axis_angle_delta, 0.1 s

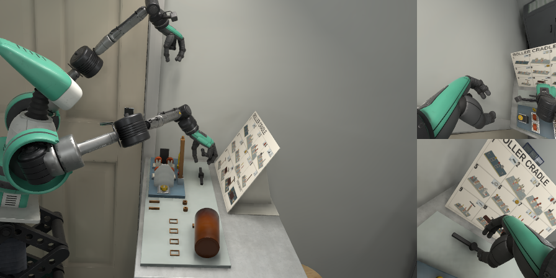R 699 -4 949, 0 0 -100, 94 -33 0, 36, tips 15 21 124, 23 72 125, 6 72 126, -10 40 66, -21 39 59. L 591 140 1331, 0 0 -100, -93 -37 0, 37, tips 15 -21 124, 24 -73 125, 6 -73 125, -10 -40 66, -22 -39 59. Base. Camera 31 -1465 1648, 40 85 -35, 92 -39 10

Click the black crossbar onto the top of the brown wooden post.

right position: 0.1 0.1 -2.5; rotation: -0.95 -0.27 0.13 0.2; thumb: 0.0 0.0 0.0; index: 0.0 0.0 0.0; ring: 0.0 0.0 -0.1; little: 0.0 0.0 0.0
left position: 0.0 0.0 0.0; gripper: 3.7; thumb: 0.1 0.0 0.0; index: 0.0 0.0 0.0; ring: 0.0 0.0 0.0; little: 0.0 0.0 0.0
base: 0.0 0.0 0.0
